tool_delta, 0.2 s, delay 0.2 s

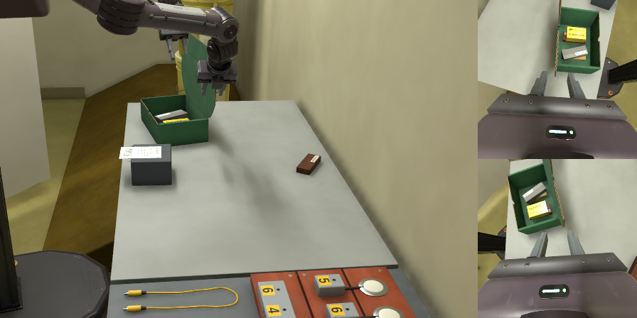R -61 570 1678, -14 78 60, 98 5 17, 40. L -193 575 2068, 23 77 -60, -93 -1 -36, 40. Base. Camera 776, 1 43 90, 100 -3 0

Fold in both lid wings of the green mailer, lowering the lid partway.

R515515517510502479500 L498500500500500500500 B500500500
